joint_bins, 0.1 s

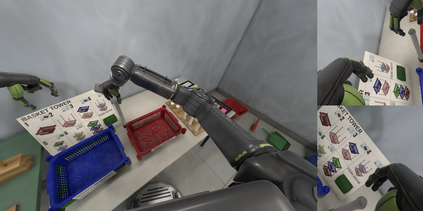R joints 74 0 -62 79 54 -76 18, 523 142 321, 3 2 -100, 64 77 4, 50, tips 15 14 124, 24 78 125, 6 78 125, -10 41 60, -22 41 54. L joints 80 75 -56 96 97 -78 -10, 477 383 403, -1 0 -100, -85 52 0, 65, tips 15 -7 124, 24 -86 125, 6 -87 125, -10 -40 66, -21 -39 60. Torso joints 465. Base. Head -10 47. Camera 102 -10 694, 67 -12 -73, -17 -98 0

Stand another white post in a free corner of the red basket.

128 137 133 137 134 123 125 136 128 128 128 128 128 128 129 128 128 128 129 129 128 127 130 128 128 128 128 128 128 128 174 128 128 128 128 128 128 128 128 128 128 128 128 128 128 128 128 128 128 128 128 128
